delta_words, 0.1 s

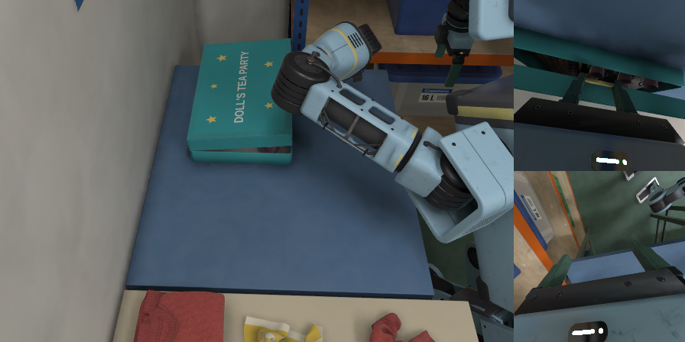R 476 803 1062, 0 100 0, -3 0 -100, 110. L 107 868 1048, -70 72 3, -4 1 -100, 50. Base. Camera 948, 0 75 66, 100 0 0

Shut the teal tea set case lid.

R right 0 L near 2 ccw 1 close 5 B500500500
